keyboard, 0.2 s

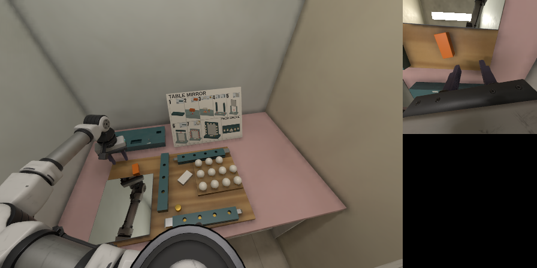R -386 580 416, -1 100 -1, -89 -1 -45, 43. Base. Head -12 44. Camera 663, 0 70 71, 100 0 0

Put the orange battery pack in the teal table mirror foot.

-
